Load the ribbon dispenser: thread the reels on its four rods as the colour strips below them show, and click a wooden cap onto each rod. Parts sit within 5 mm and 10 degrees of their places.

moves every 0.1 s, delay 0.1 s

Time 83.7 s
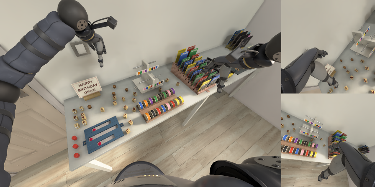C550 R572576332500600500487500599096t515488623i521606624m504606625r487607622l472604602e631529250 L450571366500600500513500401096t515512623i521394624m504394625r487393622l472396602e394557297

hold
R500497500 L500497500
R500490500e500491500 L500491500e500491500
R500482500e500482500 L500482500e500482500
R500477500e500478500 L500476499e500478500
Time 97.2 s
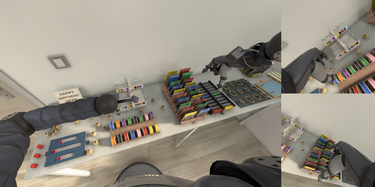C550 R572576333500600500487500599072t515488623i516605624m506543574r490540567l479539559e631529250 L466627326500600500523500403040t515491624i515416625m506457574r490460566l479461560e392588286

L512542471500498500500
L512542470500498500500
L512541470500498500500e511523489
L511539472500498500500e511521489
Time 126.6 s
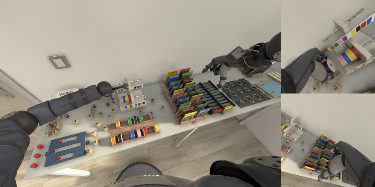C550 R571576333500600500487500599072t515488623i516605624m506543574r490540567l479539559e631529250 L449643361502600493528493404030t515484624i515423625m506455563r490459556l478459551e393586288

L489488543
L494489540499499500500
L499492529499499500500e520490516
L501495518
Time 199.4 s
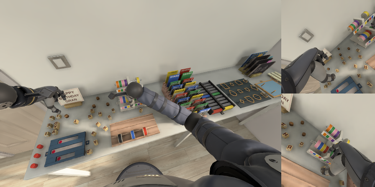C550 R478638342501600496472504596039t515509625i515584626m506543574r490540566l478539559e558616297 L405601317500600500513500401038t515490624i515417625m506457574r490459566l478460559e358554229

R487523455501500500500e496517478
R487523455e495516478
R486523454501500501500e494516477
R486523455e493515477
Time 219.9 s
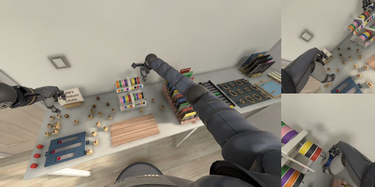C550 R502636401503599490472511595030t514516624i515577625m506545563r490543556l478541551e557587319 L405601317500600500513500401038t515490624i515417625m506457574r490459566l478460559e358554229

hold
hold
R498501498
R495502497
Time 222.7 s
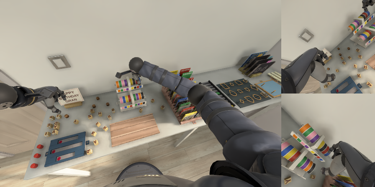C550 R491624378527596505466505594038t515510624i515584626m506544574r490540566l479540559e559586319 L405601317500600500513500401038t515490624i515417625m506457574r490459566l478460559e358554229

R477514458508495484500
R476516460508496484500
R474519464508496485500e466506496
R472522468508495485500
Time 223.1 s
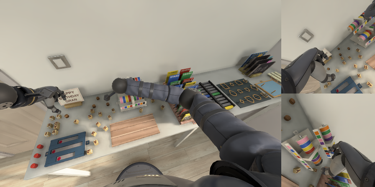C550 R482630361549585520461501592038t515510624i515584626m506544574r490540566l479540559e550590318 L405601317500600500513500401038t515490624i515417625m506457574r490459566l478460559e358554229

R471523473507495485500
R471523478506496486500
R478518485505497490500
R487511491504498494500
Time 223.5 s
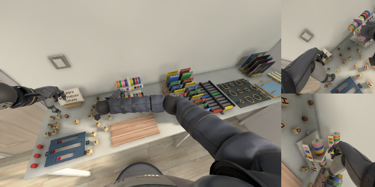C550 R470639350564570532455501589038t515510624i515584626m506544574r490540566l479540559e533593313 L405601317500600500513500401038t515490624i515417625m506457574r490459566l478460559e358554229

R495505496
R499502499
hold
hold
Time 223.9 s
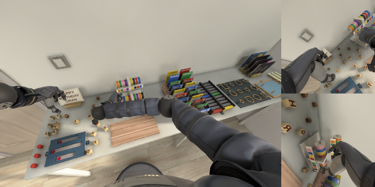C550 R468641349566567534454500589038t515510624i515584626m506544574r490540566l479540559e527595311 L405601317500600500513500401038t515490624i515417625m506457574r490459566l478460559e358554229

B499500501
B492500511
B481500528
B469499545
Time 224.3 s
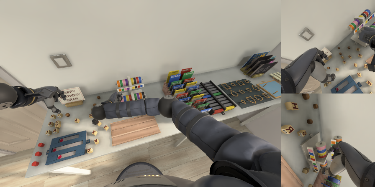C550 R468642348566567534454500589038t515510624i515584626m506544574r490540566l479540559e528594310 L405602317500600499513499401038t515490624i515417625m506457574r490459566l478460559e358554230

R498496494 L498497492 B461498556
B458498558
B462498551
B472499539
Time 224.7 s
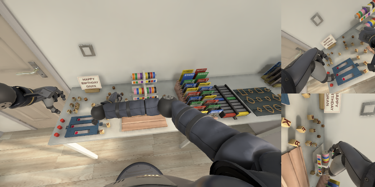C550 R468641349566567535454500589038t515510624i515584626m506544574r490540566l479540559e529595314 L405601318500600500513500401038t515490624i515417625m506457574r490459566l478460559e359554235

B485499521
R503503506 L503502507 B499500506
B515500503
L500502505 B531500509
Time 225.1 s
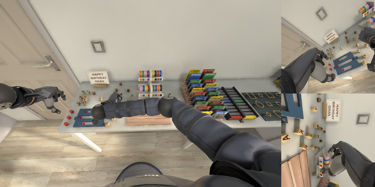C550 R468641349566567535454499589038t515510624i515584626m506544574r490540566l479540559e527595312 L405601318500600501513501401038t515490624i515417625m506457574r490459566l478460559e358554230

B544500515
B552501518
B554501519
B550501517
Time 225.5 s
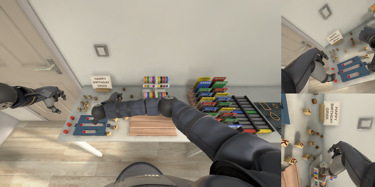C550 R468641349566567534454500589038t515510624i515584626m506544574r490540566l479540559e528595307 L405601317500600500513500401038t515490624i515417625m506457574r490459566l478460559e359554227

B541500513
B529500509
B514500505
hold
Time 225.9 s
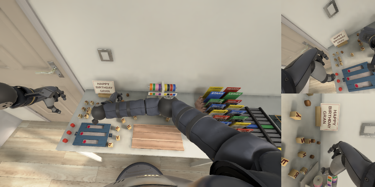C550 R468642348566567534454500589038t515510624i515584626m506544574r490540566l479540559e528594308 L405602317500600500513499401038t515490624i515417625m506457574r490459566l478460559e359554227

hold
hold
hold
hold
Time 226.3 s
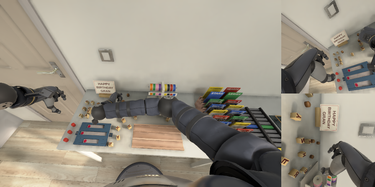C550 R468641349566567534454500589038t515510624i515584626m506544574r490540566l479540559e527595312 L405601318500600500513500401038t515490624i515417625m506457574r490459566l478460559e358554230

hold
hold
hold
R504504503t500507500i500494500
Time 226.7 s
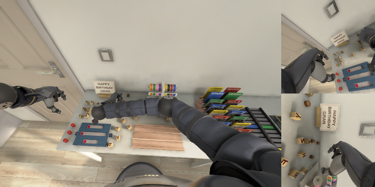C550 R468641349566567534454500589038t515510624i515584626m506544574r490540566l479540559e527595311 L405601317500600500513500401038t515490624i515417625m506457574r490459566l478460559e358554229

R508510508t500512500i500488500
R514519515
R519526521t501504500i501496500e515512497
R523530524i500497500e517516494
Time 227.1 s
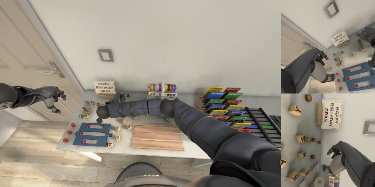C550 R473647354566567534454500589023t515521624i515573626m506544574r490540566l479540559e530596311 L405601317500600500513500401038t515490624i515417625m506457574r490459566l478460559e358554229

R524532525t501500500i500495499
R524531524t500508499i500489498m500500498r500500498l500500499
R521528522t500501500i500498500m500500501r499500500l500499501
R515521516t500501500i500503500m500500501r500500501
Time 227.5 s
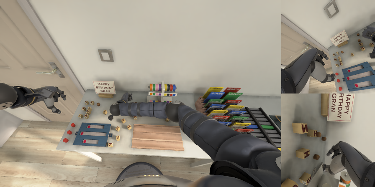C550 R483661365566567534454500589016t516524624i515566625m506544573r490540565l479540559e536602309 L405601317500600500513500401038t515490624i515417625m506457574r490459566l478460559e358554229

R510513510r500500501
R505505505t500499500
R501501501
hold
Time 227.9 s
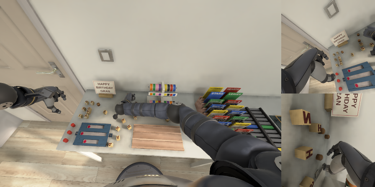C550 R486666369566567534454500589020t515522624i515571625m506544574r490540566l479539560e538603308 L405601317500600500513500401038t515490624i515417625m506457574r490459566l478460559e358554229

hold
R500507500
R500513501
R499516500
R499515500t500504500i500498500
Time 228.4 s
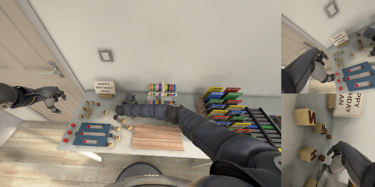C550 R486670369566567534454500589020t515522624i515571625m506544574r490540566l479539560e536604307 L405601317500600500513500401038t515490624i515417625m506457574r490459566l478460559e358554229

R500509500t500511500i500490500
R501503500
R500501500t500502500i500499500
Rt500505498i501496498m500500498r500500498l500501498
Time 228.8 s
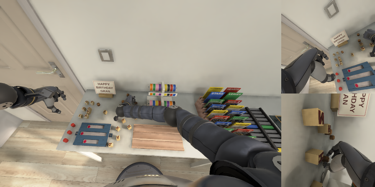C550 R486673369566567534454500589010t515530625i515565625m506544574r490540566l479539560e534605305 L405601317500600500513500401038t515490624i515417625m506457574r490459566l478460559e358554229

Rt501509497i501491497m500500497r500500497l501500497
Rt501510497
Ri501491498m500500497r500500497l501501497
R500499500t501509498m500500497r500500497l501500497
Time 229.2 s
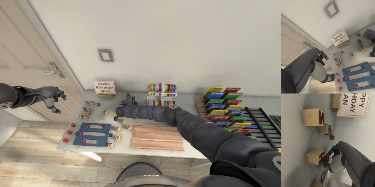C550 R486674369566567534454500589009t515531624i515564625m506544572r490540563l479539557e534605305 L405601317500600500513500401038t515490624i515417625m506457574r490459566l478460559e358554229

R500492500m500500497
R501483500i501491498m500500497r500500497l500500498
R501470498500501502500e514489513
R500459495499502504500t501510498i501490498m500500497r500501497l500500498e519485516
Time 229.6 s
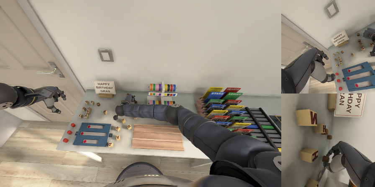C550 R486668369565567534454500589008t515531624i515564625m507544568r490540560l479539554e536605306 L405602317500600500513500401038t515490624i515417625m506457574r490459566l478460559e358554229

R502457491496504509500
R506460487495506513500t501511497m500500497l500501498
R514465487494506515500m500500497r499501498
R522472488494506515500
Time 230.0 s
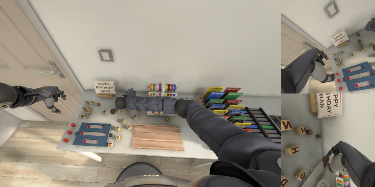C550 R487650364556579527460498591008t515531624i515564625m507544565r491541558l479540552e547599312 L405601317500600500513500401038t515490624i515417625m506457574r490459566l478460559e358554229

R530479489494507515500
R534483490494507516500i502489497m500501499r500502499l500501499e547498494
R538486491494507516500e550497490
R541489491494507516500e551498485
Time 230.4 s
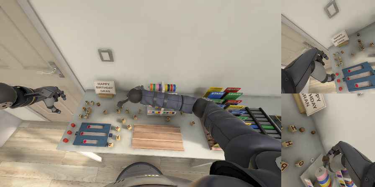C550 R500642359537592514469497595008t515531624i515565625m507544563r490542556l478541551e566599311 L405601317500600500513500401038t515490624i515417625m506457574r490459566l478460559e358554229

R543490491494507516500e552497481
R544491492494507515500e553494477
R546493492494506515500e553490472
R548495493494506516500e553486467
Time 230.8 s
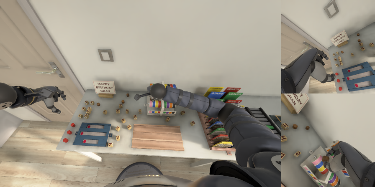C550 R518638355514599503480500598008t515531624i515565625m507545562r490543556l478541551e590597303 L405601317500600500513500401038t515490624i515417625m506457574r490459566l478460559e358554229

R548496493494507516500e551482465
R548497493494507516500e547477463
R547498494494506516500
R545500495494506516500
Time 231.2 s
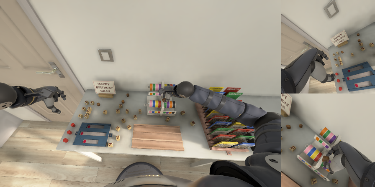C550 R539636351489599494489505599008t515531624i515565625m507545562r490543556l478541551e613589288 L405601317500600500513500401038t515490624i515417625m506457574r490459566l478460559e358554229

R543503496494506515500
R541504497494506516500
R539507498494507516500
R536511500494507516500
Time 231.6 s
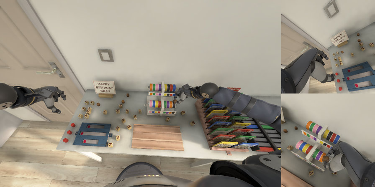C550 R557637349465593487496512599008t515531624i515565625m507545562r490543556l478541551e626576273 L405601317500600500513500401038t515490624i515417625m506457574r490459566l478460559e358554229

R531516503494506516500
R526521506494506516500
R517528510494507515500
R508533512495506514500
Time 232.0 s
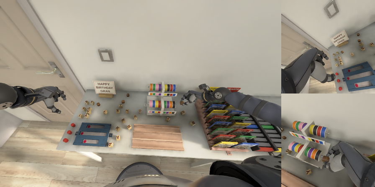C550 R569647352440578484503523597008t515531624i515565625m507545562r490543556l478541551e628574268 L405601317500600500513500401038t515490624i515417625m506457574r490459566l478460559e358554229

R500528509497504509500
R495518505499502504500
R495508502
hold
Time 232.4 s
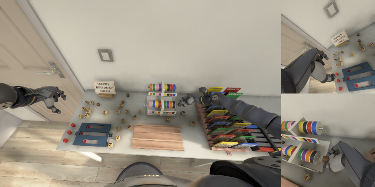C550 R568655354432572484504526597008t515531624i515565625m507545562r490543556l478541551e625582270 L405601317500600500513500401038t515490624i515417625m506457574r490459566l478460559e358554229

R499499499500500500500
hold
R499500500
R496500500
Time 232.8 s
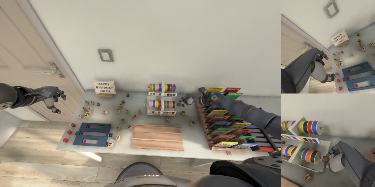C550 R568655354432572484504526597008t515531624i515565625m507545562r490543556l478541551e625583270 L405601317500600500513500401038t515490624i515417625m506457574r490459566l478460559e358554229

R493500500
R492500500t501509498
R492500500
R492500500
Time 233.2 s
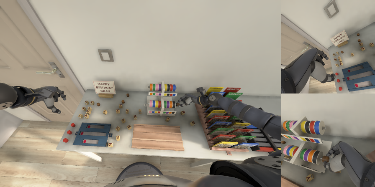C550 R565655355433572484504526597009t515531624i515565625m507545562r490543556l478541551e625583270 L405601317500600500513500401038t515490624i515417625m506457574r490459566l478460559e358554229

R493500500
hold
hold
hold
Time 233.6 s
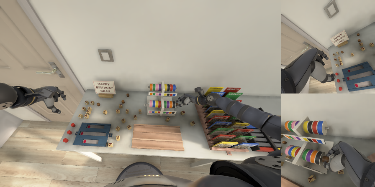C550 R563655355432572484504526597009t515531624i515564625m507545562r490543556l478541551e624584271 L405601317500600500513500401038t515490624i515417625m506457574r490459566l478460559e358554229

R500500500t502517494i502484494m500500501r500500501l500500501
R499500500t503524491i504477491
R495500500t503525491i504477491
R492500500t503527489i505474489r500500499
R488500500t504528489i504473488m500500499l501500499
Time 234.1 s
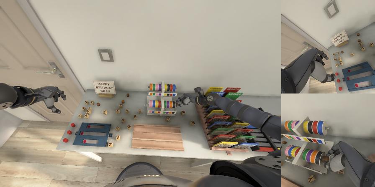C550 R562655355433572484504526597008t515531624i516564625m507545563r490543557l478541551e624584271 L405601317500600500513500401038t515490624i515417625m506457574r490459566l478460559e358554229

R484500500
R482501500i505474489e497502506
R481502500 L497501500
R483502500t507527489i505476490
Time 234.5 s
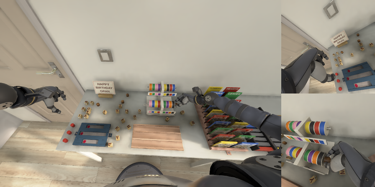C550 R559655355433572484505526597007t511531624i515563624m507545562r490543556l478541551e623583273 L405601318500600500513500401038t515490624i515417625m506457574r490459566l478460559e357554229

L497501501
R484502500
Rt501530488i496477490
Rt500533487i493482492
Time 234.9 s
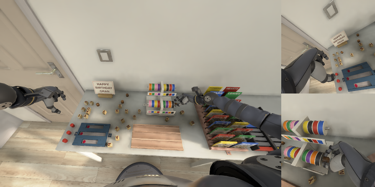C550 R559656355433573485507526596008t519528625i527557623m507545562r490543556l478541551e621583273 L404601317500600500513500401038t515490624i515417625m506457574r490459566l478460559e356554228

R479497497t500526491i493484493
R485499496t502509498i500496499
R494502496t506498500i507500500
R500503496t506496500i508501500
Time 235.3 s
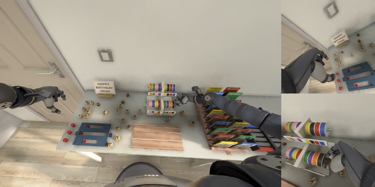C550 R560654356433573485506525597008t513528624i519557623m507545562r490543556l478541551e623583273 L405601317500600500513500401038t515490624i515417625m506457574r490459566l478460559e357554229

R501501497 L499501500
R500499497
R500498498t499496500i500505502m500499503r500498502l500499501 L499500499
R505495499t498497500i498508502m500499505r500498504
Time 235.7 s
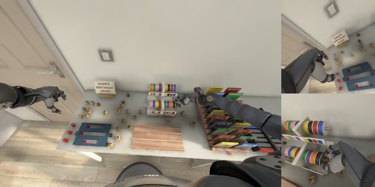C550 R562655355433572484505526596013t519525624i526560623m507545562r490543556l478541551e624583272 L405601317500600500513500401038t515490624i515417625m506457574r490459566l478460559e358554229

R512492500t498496500i497510502m500499505r500499504 L501500501
R515487499501499499500t499498500i496507501m500500504r500500503l500500502
R512482496502498497500t499500500i494503500m500500505r500500504l501499505
R497477490504495494500t498501500i495500500m500500505r500499505l501499504 L499500499
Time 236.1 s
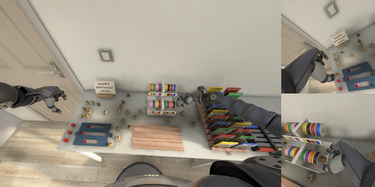C550 R567651354434573484504525597021t517521624i523570625m507544568r490541560l478540552e627578269 L405601318500600500513500401038t515490624i515417625m506457574r490459566l478460559e358554229

R480475485507492492500i495500500m500500505r500499505
R470476483508489490500t499501500i497501500r500500502l500500502 L499500499
R467477483509489489500i497501500r500500502 L499500499
R466480485509489488500i498501500l500500502
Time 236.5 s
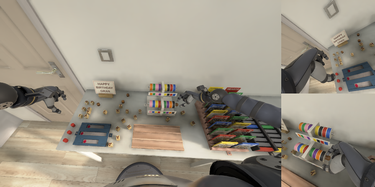C550 R561642349444581484495516599020t515522624i517570625m507544573r490540565l479539556e629573268 L405601318500600500513500401038t515490624i515417625m506457574r490459566l478460559e358554229

R466483488509489488500l500500502
R465488492509489489500
R464491495509489489500
R463495497510489488500l500500501
